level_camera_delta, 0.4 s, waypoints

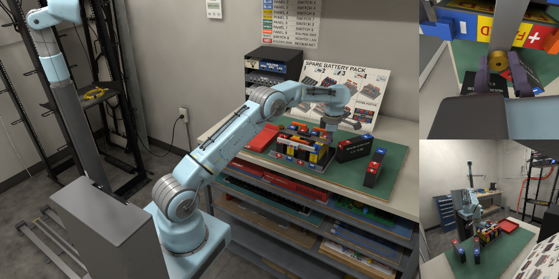R 421 703 1017, 0 100 0, 29 0 96, 25. Base. Camera 836, -5 54 84, 100 9 0

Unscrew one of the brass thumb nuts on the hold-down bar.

R504499499500482500475 B500500500
